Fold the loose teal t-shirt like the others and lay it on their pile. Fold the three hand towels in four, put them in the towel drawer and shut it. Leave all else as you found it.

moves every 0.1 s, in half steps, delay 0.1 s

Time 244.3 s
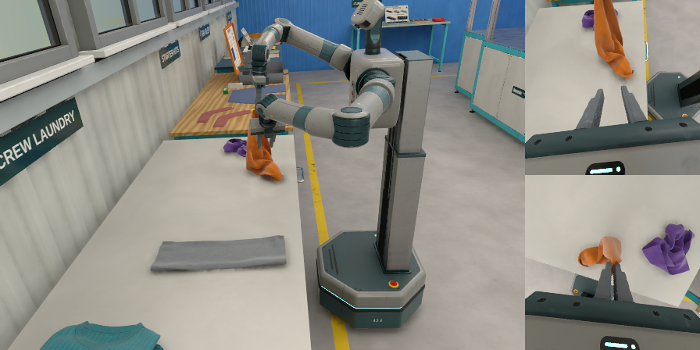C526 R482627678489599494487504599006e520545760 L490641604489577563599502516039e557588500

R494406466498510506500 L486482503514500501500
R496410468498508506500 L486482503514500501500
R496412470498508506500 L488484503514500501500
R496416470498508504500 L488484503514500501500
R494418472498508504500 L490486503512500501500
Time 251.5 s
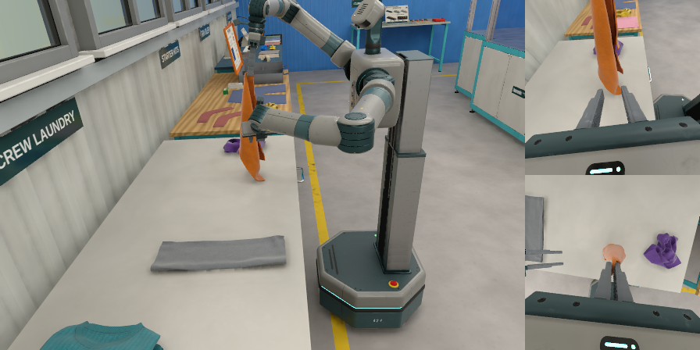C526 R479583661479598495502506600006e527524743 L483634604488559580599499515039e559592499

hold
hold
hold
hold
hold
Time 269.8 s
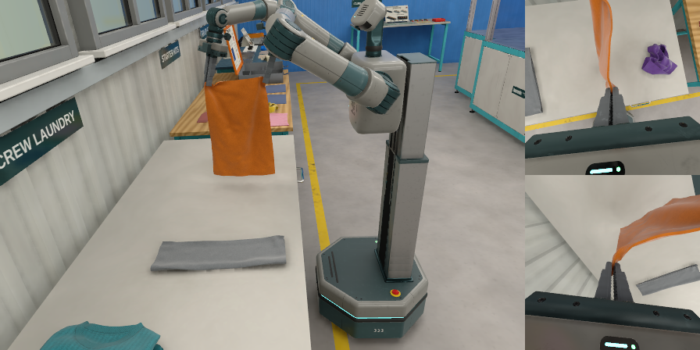C526 R434587645474596491573514434006e520523703 L495587643466593514508488599003e513533550

R510498547e505498538 L510498547 B502517500
R512498547e505498538 L509498545 B502517501
R512498547e505498538 L509498545 B503517501
R512498547e505500536 L511498545 B503517501
R510498547e505500536 L509498545 B502517501
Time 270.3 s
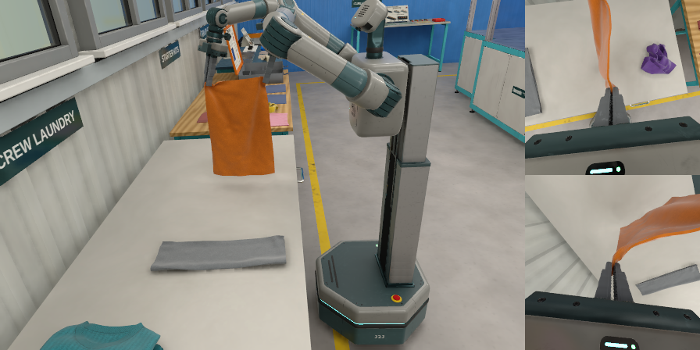C526 R434587646474596491574514434006e521522702 L495587643467593515509488599003e510531550

R511498545e504500534 L509498545 B502517501
R511496543e506500534 L511498543 B502516500
R511498541e504502530 L511498541 B502515500
R509500541 L509498541 B502514500
R509498539 L509498539 B502514501
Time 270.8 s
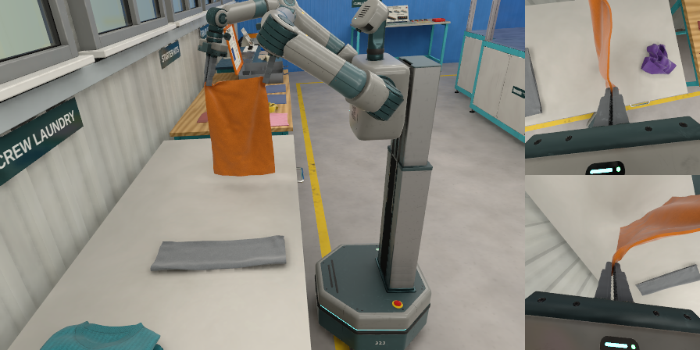C526 R434587646474596491574514434006e522520701 L495587643467593514508488599003e508529550

R509498537 L509498535 B501513501
R508498533500502500500 L508498531 B501512500
R510496529 L510498529 B502511500
R508496527 L508498527 B502510501
R506498524 L506498524 B501508501
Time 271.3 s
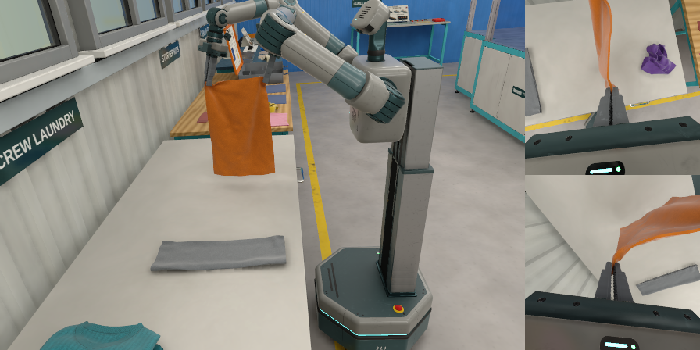C526 R434587646474596491573514433006e522520700 L495587644466593514508488599003e507529550

R506498522 L505498520 B501507500
R507498518 L507498518 B501506500
R507498514 L507498514 B500505500
R505498510 L505498508 B500503500
L504498506
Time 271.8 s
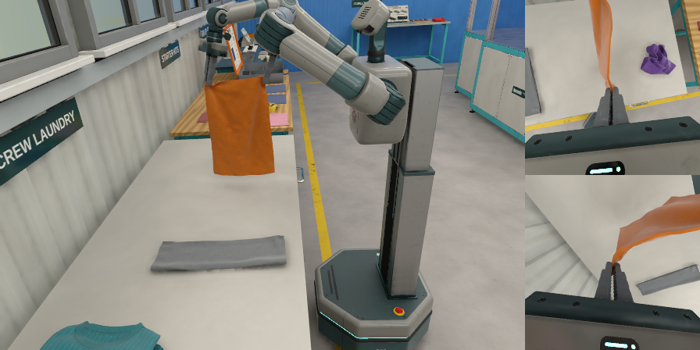C526 R434587646474596491573514433006e523520701 L495587644467593514508488599003e507528551

Le502498504
hold
hold
R504498498
hold
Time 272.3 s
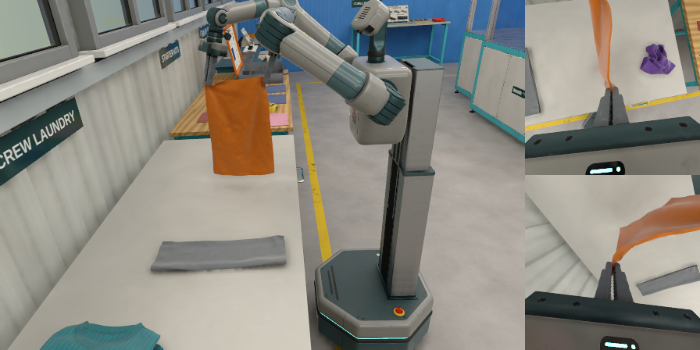C526 R434587647474596491573514433006e523520701 L495587645467593514508488599003e508528551

hold
hold
hold
hold
hold
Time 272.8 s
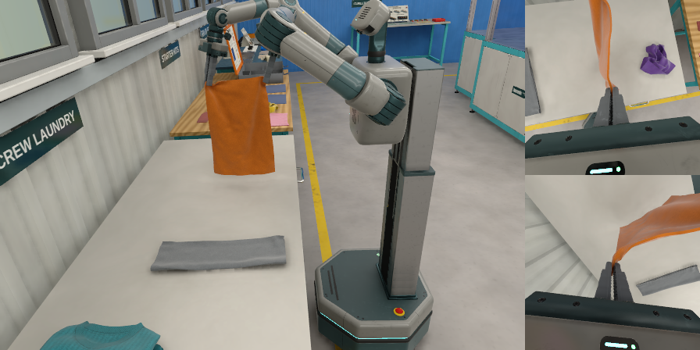C526 R434587647474596491573514433006e523520701 L495587645466593515508488599003e508528551

hold
hold
hold
hold
hold
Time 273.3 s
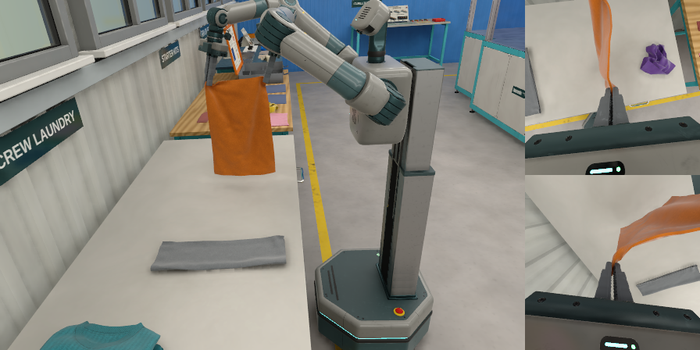C526 R434587647474596491573514433006e523520701 L495587645466593515508488599003e508528551

hold
hold
hold
hold
hold
hold
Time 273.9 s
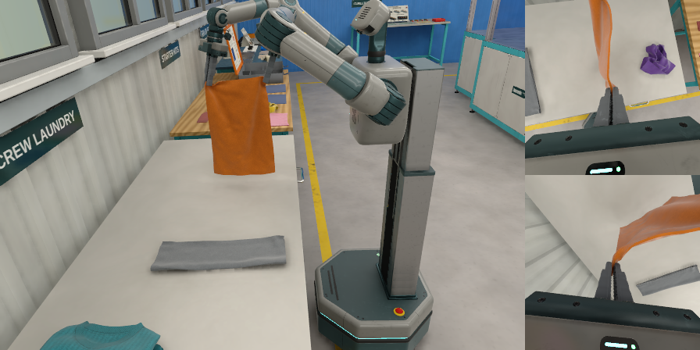C526 R434587647474596491573514433006e523520701 L495587645466593515508488599003e508528551

hold
hold
hold
R495498484502496500500 L507498483500500498500
R486498471502492498500 L512498469500500496500
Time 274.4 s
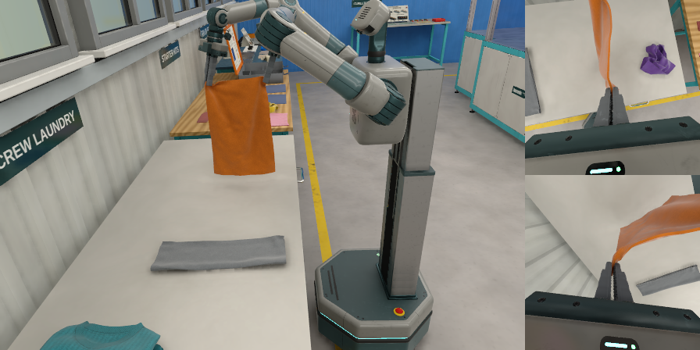C526 R434587647474596491574514434006e523521700 L495587645467593514508488599003e508528551

R485498459502492498500 L513498457500500494500
R487500455502492498500 L509502453500500494500
R495506454 L507508453
R499514456 L505514456
R501522458 L503524458498500498500
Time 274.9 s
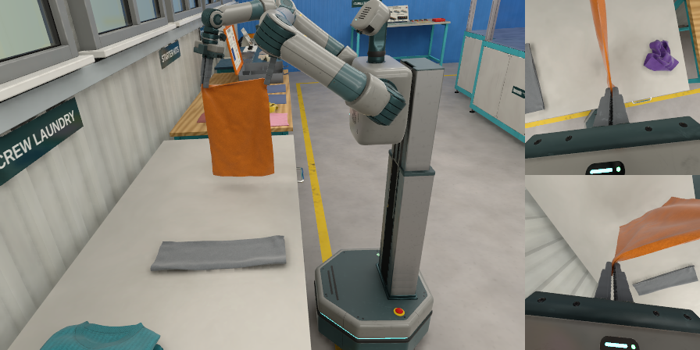C526 R431588639476597491577513437006e518523693 L497588636470594514508487599003e507529543

R501530458498500502500 L503532458
R501538458 L501538458
R501542458e482516475 L501542458498498500500
R501542458498500500500e482518473 L501542458
R501542458498498500500e482518471 L503542458
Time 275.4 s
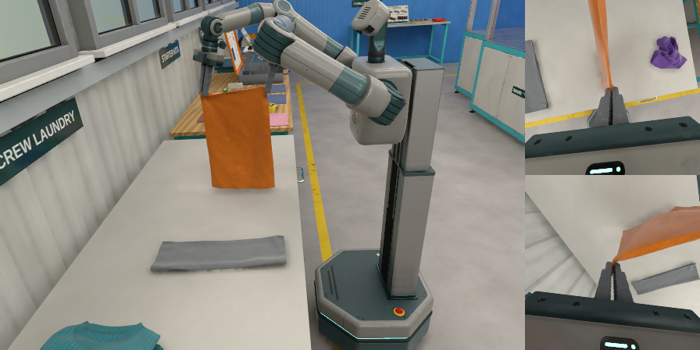C526 R431595630475596490577513437006e515525689 L496595628470594513508489599003e505534535

R501542458e480520471 L503542458
R501544458498500500500e484516467 L503542458498500500500
R501546458e487512461 L501544458
R501548458498500500500e489510455 L501548458
R501548460e490510453 L501550458
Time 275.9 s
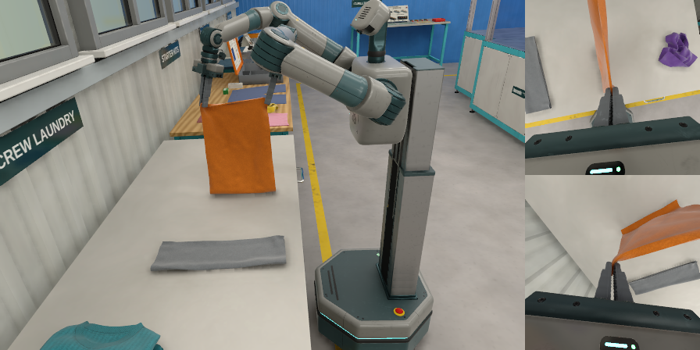C526 R430605622476596489577512437006e513527682 L496605619470594513508489599003e504539527

R501548458e488512453 L503550458498498500500
R501550460498500502500e488512453 L503552458
R501550458e486516451 L503552458
R501552458e486518451 L501552458
R501550458e486522449 L501550458
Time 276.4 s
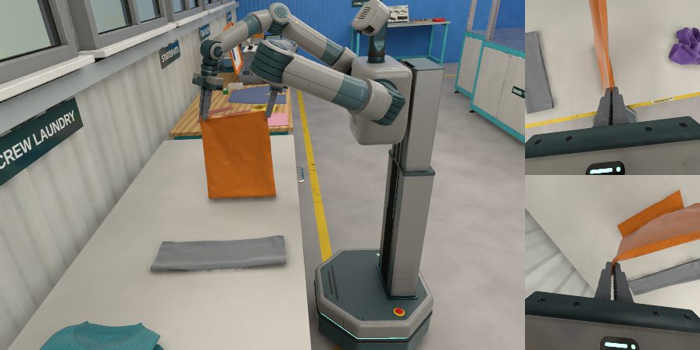C526 R430615613476596488577512437006e511528673 L496616611470595512507490599003e503545520

R501550456e486524449 L501550456498500500500
R501550458498500500500e486526451 L503548456
R501548458e485528453 L503548458
R501548458e485530455 L503548458
R501546460498498502500e485530455 L501548460498498500500
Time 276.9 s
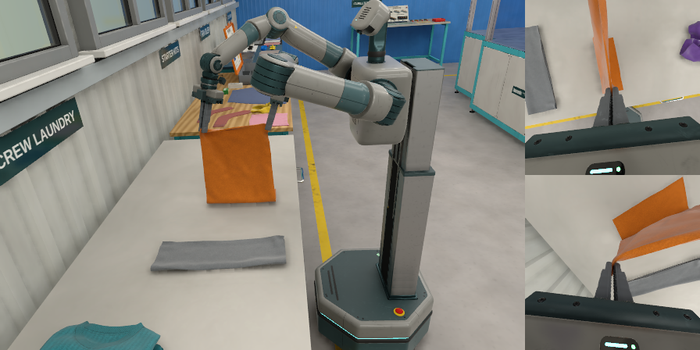C526 R429626604476596488577511437006e509532663 L495626602470595511507491599003e503553511

R501546460e487532455 L501546460
R501544460e487532457 L501544460
R501542462496500500500e487534457 L503542462498500500500
R501542462 L501542462
R501540464 L503540464496500500500
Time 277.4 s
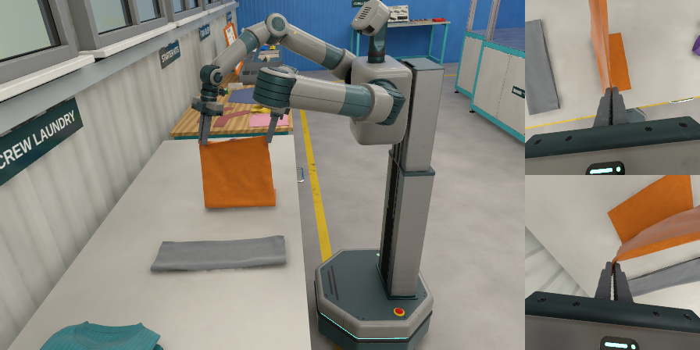C526 R429635596476596486577511438006e508537654 L495635593470595510507491599003e504560504

R501540466 L501540464
R501538466498500502500e489534461 L501538466
R502536468e491532461 L501538466
R501536466e491536461 L501536466
R502534468e489538465 L501534466498498500500
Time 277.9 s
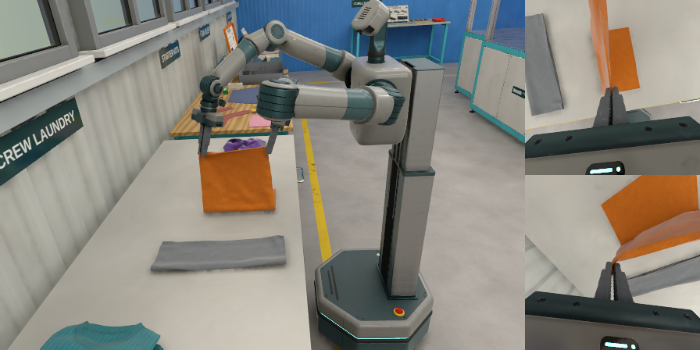C526 R429643588475596485577510437006e506543647 L495643586470595509507493600003e506566497

R502534468e490540467 L502534468
R502534470498500500500e492538469 L502532470
R502532472e492538469 L502532472
R501522480 L503522480
hold
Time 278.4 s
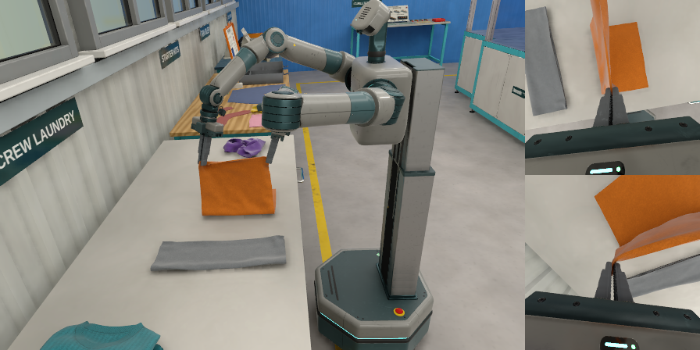C526 R429650582476596485577510437006e505548641 L494650579470595508506493600003e509572491

hold
hold
hold
hold
hold
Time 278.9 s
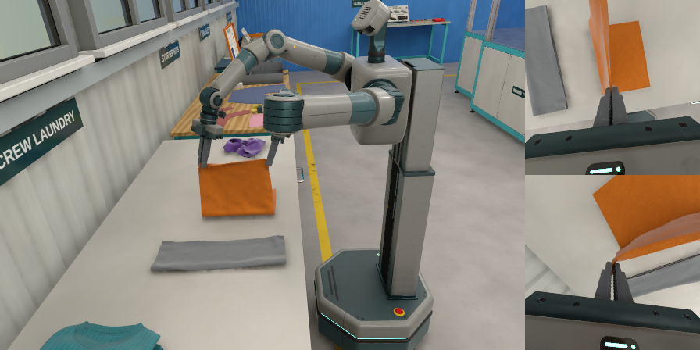C526 R429651582476596484577510437006e505549641 L494651579469595508506493600003e509572491

R502496502
R502496504
hold
hold
hold
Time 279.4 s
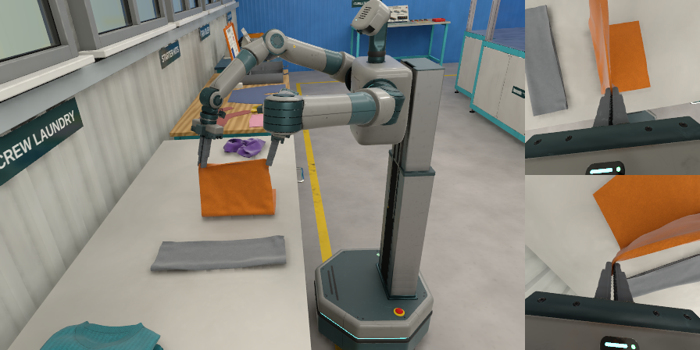C526 R429651582476596484577510437006e505549641 L494651579469595508506493600003e509572491

hold
hold
hold
hold
hold
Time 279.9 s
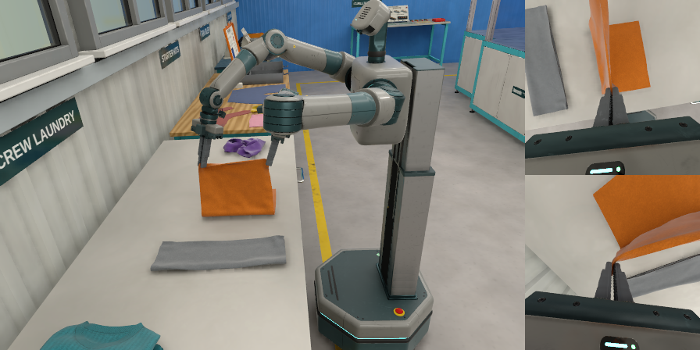C526 R429651582476596485577510437006e505549641 L494651579469595508506493600003e509572491

hold
hold
R503506514498498502500 L503504514496498500500
R504516526496496502500 L504512528492498501500
R503528538496494502500e479516546 L505520544486496501500e448494580
R503536546494492500500 L506528552484496501500e443494600
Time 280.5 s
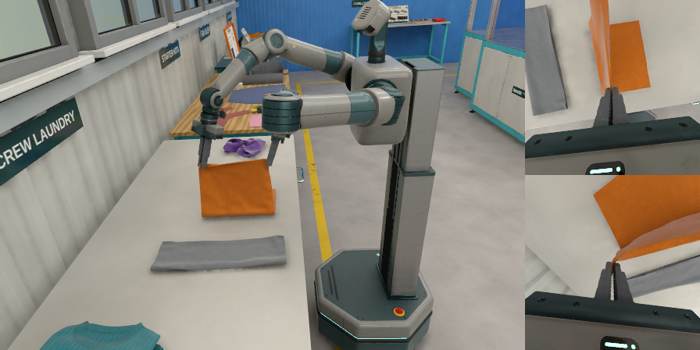C526 R429652584475595483578510438006e504549644 L494652581469595506505495600003e505572497

R504546552494492500500 L506536560482494501500e438502617
R504552554492492503500e471532568 L505544562480494499500
R506562556490494503500 L507556566478492500500
R504568558490496501500 L507564568478492502500
R504574558488496501500 L507574570478494502500
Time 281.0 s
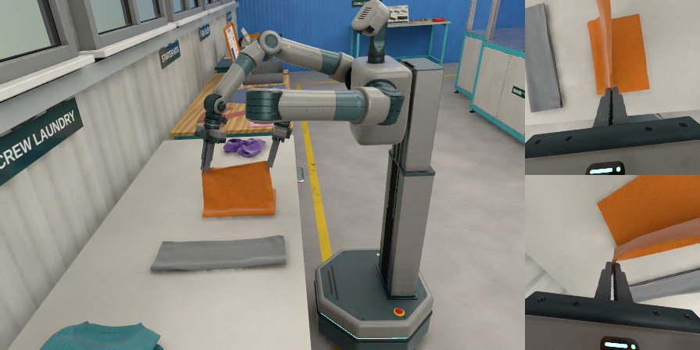C526 R429663594475594478581508442006e499553658 L495661593470595492501509600003e493574523

R504576556488496501500 L507578566478494502500
R504574548488498501500 L504578558480494501500
R503568542490498501500 L504576550480494501500
R504560534490498501500 L505568542482494501500
R504552528492498501500 L504562532484496501500
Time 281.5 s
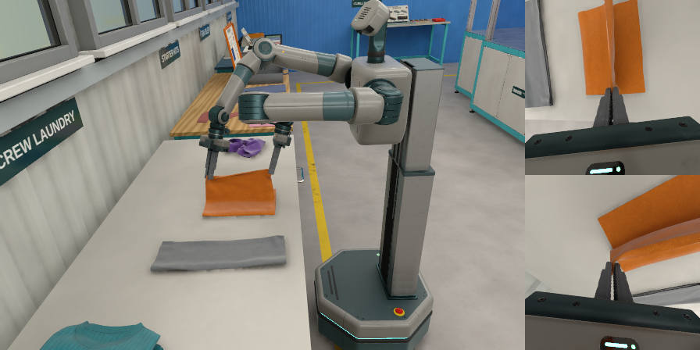C526 R429678604476592470582503443006e495563670 L495677605470592476496524597003e487586549

R504544522494498500500 L504552526488496503500
R503538516494500500500 L503544520490496503500
R501524508 L503528512
R502512504
R502502502 L502504502
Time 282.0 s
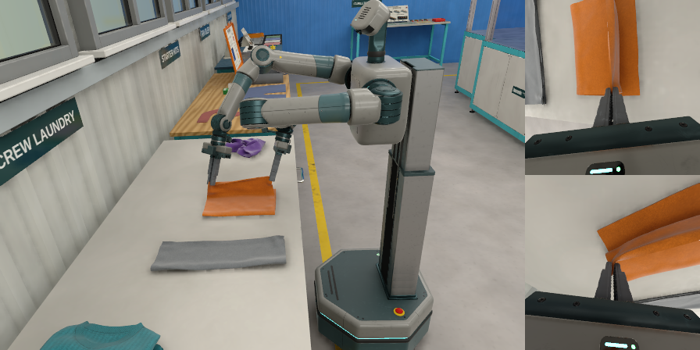C526 R430686608476591466582500443006e494569675 L496686609469590468493531595003e487593559

hold
hold
hold
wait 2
R502498496 L502498498
L502498496
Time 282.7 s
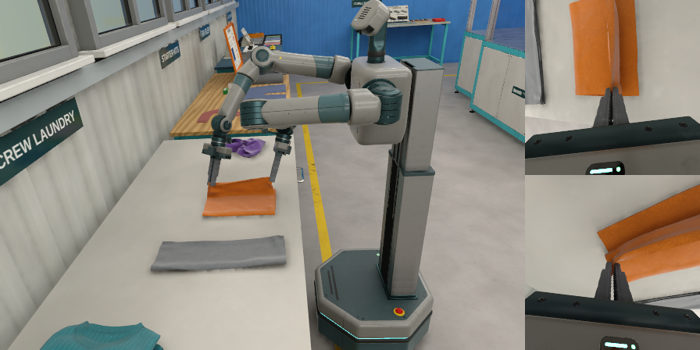C526 R430687608476591466582500443006e494569675 L496687609470590468493531595003e487593559

Le500492500
hold
hold
hold
hold
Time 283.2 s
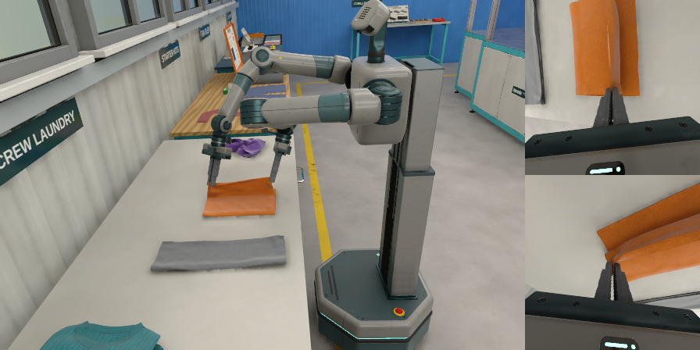C526 R430687607476591466582500443006e494569674 L496687609470590468493531595003e487592559

R501488490 L501484490502502500500
R503476480502500500500 L502468478
R502464470 L502454468504502500500
R503456464504500502500 L501446460506502500500
R501450456504500502500e507476459 L500440452508502499500
R502446448e508474449 L500432444508502499500
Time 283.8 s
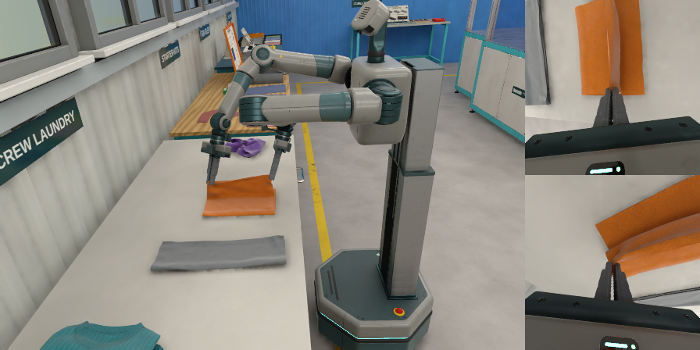C526 R429681603476591467582501443006e495565669 L495680604469591471495528596003e487586549

R500440440504500500500e510478447 L501426434508502499500
R501434434504500500500 L499422428510504499500
R501426426504500500500 L500418420510504499500
R500420420 L500414414512504499500
R502422416502500500500 L499418410512502499500
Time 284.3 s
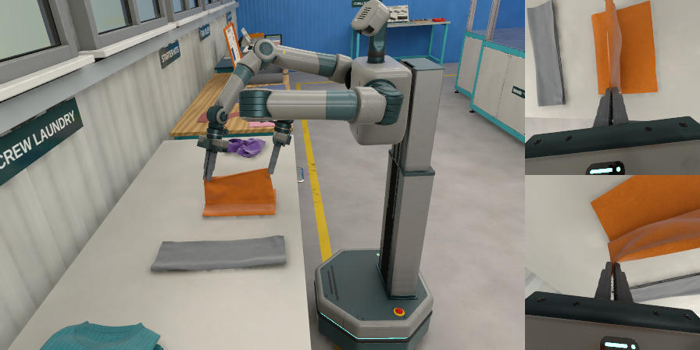C526 R429669590476592469582503443006e498559658 L495665590469593479497521598003e492574526

R500430416 L499426408512502499500e565452351
R502450418502500500500 L500446412510502499500
R500468420 L500464416508504499500
R501482426 L500480422508504499500
R499490432500502502500 L499486426
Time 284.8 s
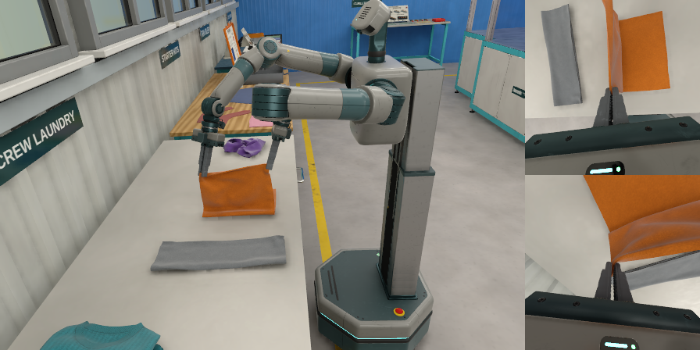C526 R429658573477593471582503443006e500559646 L494653572469594487500514599003e505568498

R499492436 L499492434506502500500
R502494444 L502494442
R501496464 L501496462
R503498482 L503496480
hold
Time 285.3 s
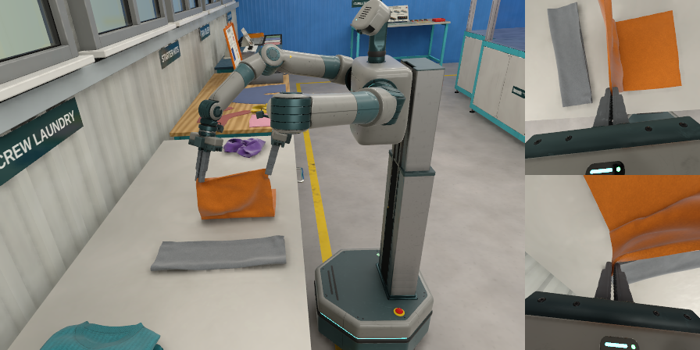C526 R428657561476593471582504443006e501564637 L494652559469595491501510599003e515570484

hold
R502496502 L502498502
hold
hold
hold
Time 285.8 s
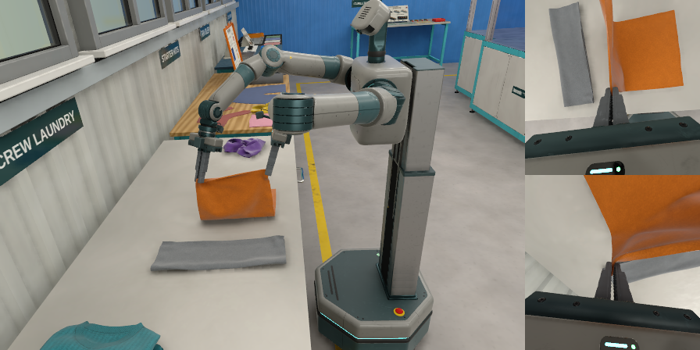C526 R428657561476593471582504443006e501564637 L493652559469595490501511599003e515570483

hold
L502498504502500502500
hold
R503500510 L505500508
R503504520 L503504520498500500500
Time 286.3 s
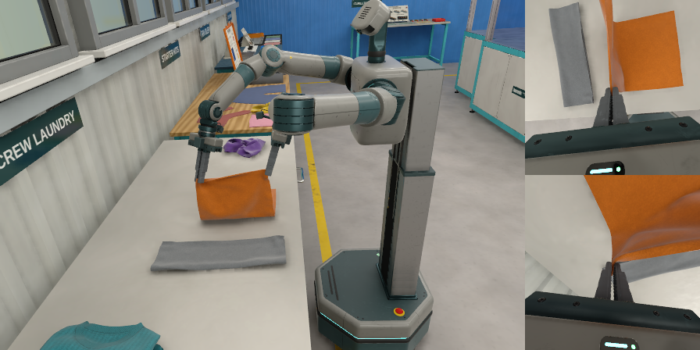C526 R428657561476593471582504443006e501564637 L493652559469595491501510600003e516570483

R503510536 L505510536e465498545
R502516548 L504516550496498500500e452498562
R500522558 L504524560494498500500
R503528566 L507530568494498500500
R505536570 L508536576492498501500
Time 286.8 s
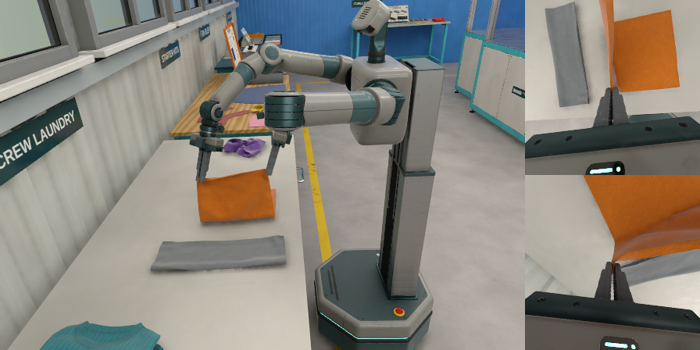C526 R428660568475593471582504443006e500562644 L494655567469594488500513599003e506570496

R506542576498498500500 L508542582492496503500
R506546576 L506548582490496503500
R503548574e484518551 L506550580490496501500
R505546566498500500500e485520543 L505550572490498501500
R504544558498500500500e487522537 L507546562492498501500
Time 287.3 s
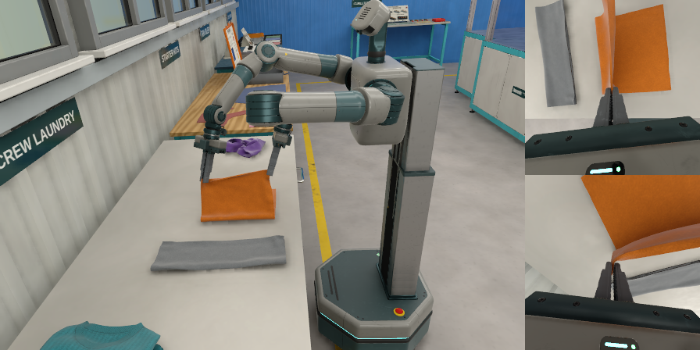C526 R429669583476592470582503443006e497562655 L494665582469593481497519598003e493577520

R503538546 L506542550492498501500
R503532538 L505536542494498500500
R502524528 L504526532496498500500
R503514518
L503504508
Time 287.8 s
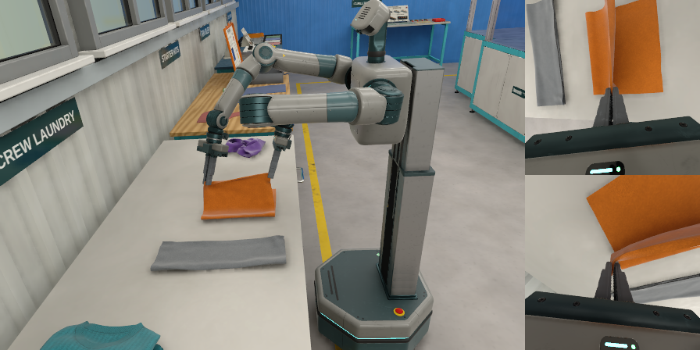C526 R429677591476592469582503443006e496564660 L495673591469592476496524597003e489582533

hold
hold
hold
hold
R503506508498500500500 L503506510496500500500
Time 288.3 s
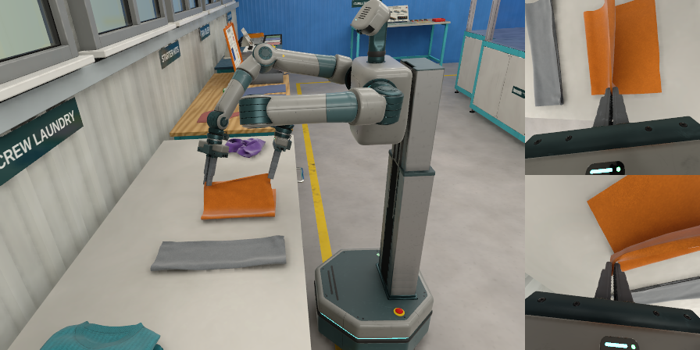C526 R429677592476592469582503443006e496564660 L495673592469592476496524597003e489583533

R503514516 L503516518
R504522526496500500500 L504526530492498501500
R503528534494498500500 L505534538492498501500e491526565
R503534540492498501500 L503542544490496501500e492530581
R503542544492498501500 L506548550488496501500e492538587
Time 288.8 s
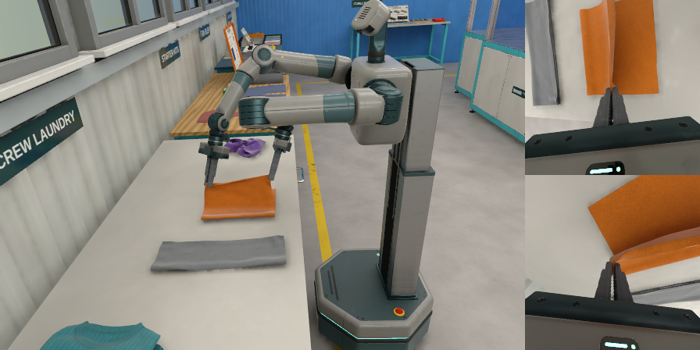C526 R429682596476591467583501444006e494568666 L495679597469591472495528596003e488586543

R506548548492498501500 L506556556488496501500
R504548550492498503500 L506558558486496501500
R506552550492498501500 L504562556486496501500
R503550546492498501500 L504558554486496501500
R503544542 L504554548488496501500
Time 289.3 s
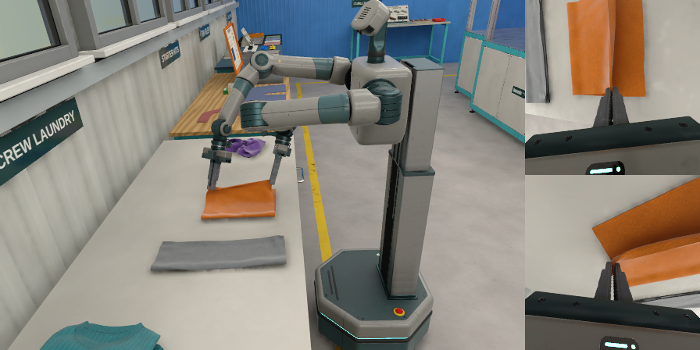C526 R430692606477589461583498445006e493576677 L496691608470587462492537592003e488597562

R503538536494500500500 L505548542490496501500
R504532528 L504540534492498501500
R504526522496500502500 L504532528494498500500
R503516514 L501520518
hold
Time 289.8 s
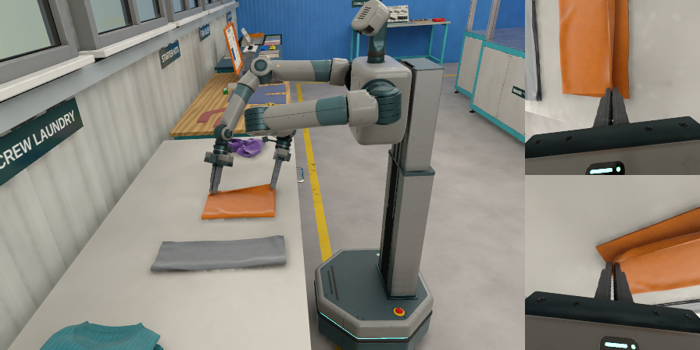C526 R430699612476588458584497445006e492583684 L496699615471585456490543590003e490605573

L502502502
hold
hold
L504498500498500500510
R504500500500500500508 L504498502498500500509
L506500502
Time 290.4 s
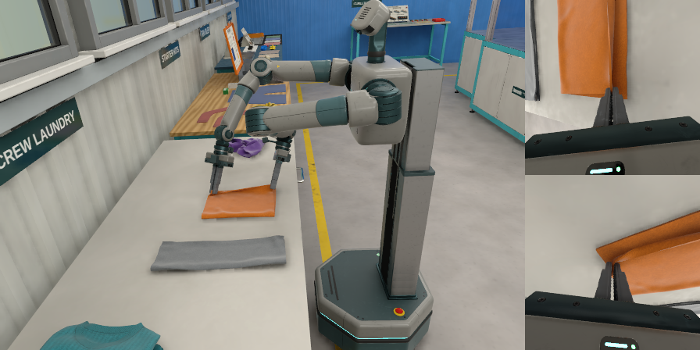C526 R430699612476588458584497445007e493583684 L496699616471585456490543590013e490605574

R506500502500500500509 L506500502500500500508
R508498501 L506500502
R508498501500500500505 L506498502500500502504
R506498502 L506498502
R506498502
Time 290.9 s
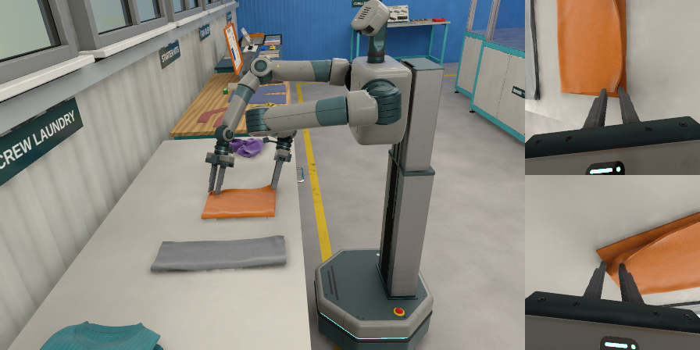C526 R431699613476588458583497445028e493583685 L497700616471585455489544589024e491606575

L504500500500500500500
hold
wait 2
R503496508 L503496508
R505494518 L503496516e503496516
R506490530 L506492528
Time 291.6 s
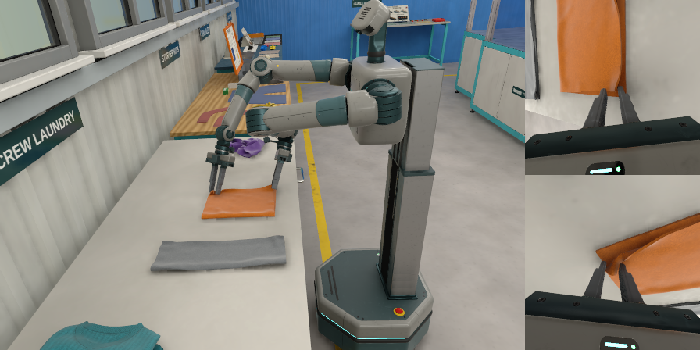C526 R431699614476588458584497445028e493582686 L497700617471584455489544589024e491606576

R507488538500498500503 L504490534500500500503
R505482544 L505486540
R505478546502498500500 L505480540502500500500
R504472548506496502500 L505474542504502500500
R504466548508492503500 L505466542506502500500
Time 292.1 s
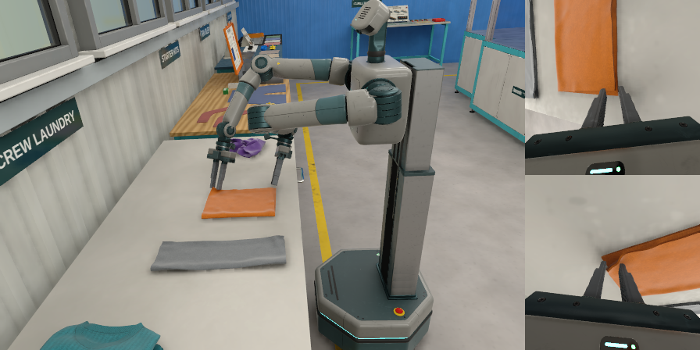C526 R432697622476588458584497446031e494579693 L498697624471585455489543589027e492604582

R506460548510492503500 L503460538508502499500
R505454544508492503500e510464523 L503454534508502499503
R505456536508492503500e509466517 L502454530508502499500
R502458530508494503500 L504456524
R504462524508494501500 L503460518506502502500
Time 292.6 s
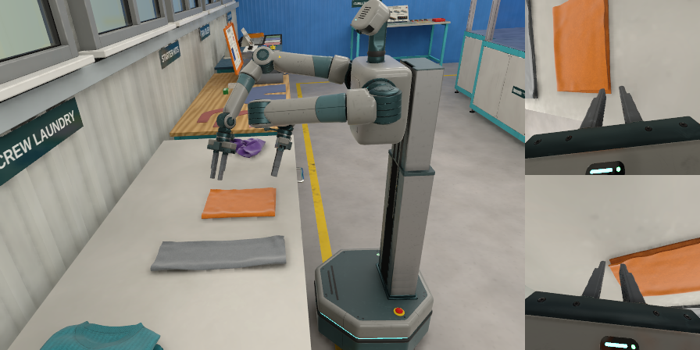C526 R432689631476589462587502450031e497571698 L498689632471587460491539592030e492600584

R503466518506496502500 L503466512
R503476510 L502476506
hold
hold
hold
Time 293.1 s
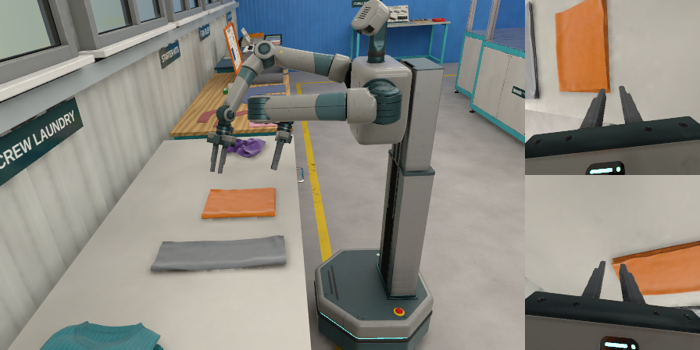C526 R432684634476590464588504452031e498567699 L498684634470588462492537593030e492597584

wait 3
L502498496
hold
hold
R508490505504494500503 L502488494504508498500
R515482515506490502500 L501478490506518496503e490472469
R520474525508486501500 L501468486508526495500
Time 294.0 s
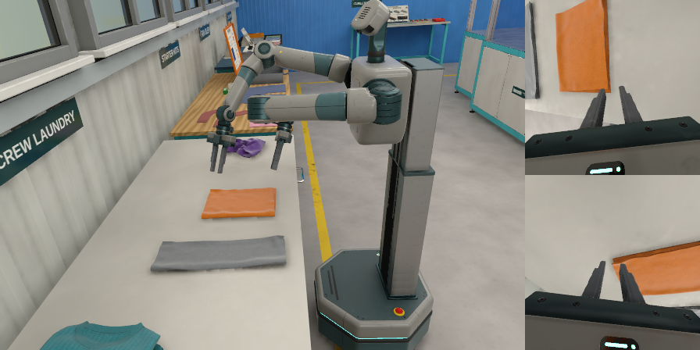C526 R433684635477591465588504454034e498566700 L498683634470588463493536593031e491595583

R524472528510486501500 L501466484510530495500
R524474530512486501500 L501464484510532495500
R526474530512484501504 L501464482512534495500
R526474532512484501500e512490533 L501462480512536493500
R529474534512482499500e513500543 L500460478512538493503
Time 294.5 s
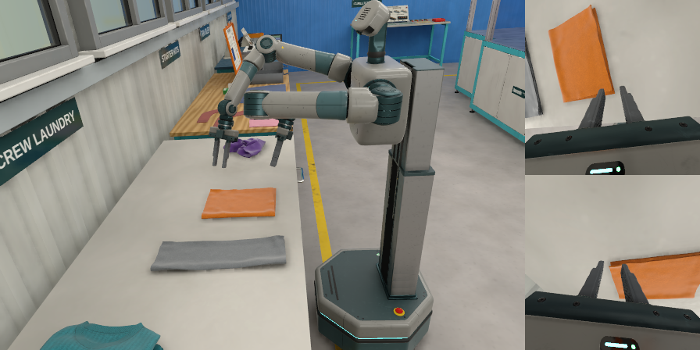C526 R437679641479593469593508463038e501560704 L498677631466591477515530594033e489588572

R531474536512482499500e514506549 L500458476512538493500
R531476540514480501503e516508549 L500458474512540493500
R533476540514480501500e518508549 L500456472512542493500
R535478542514480501500e518510549 L498454468514544493503
R537480541516480501500e518512549 L497454466514546493500
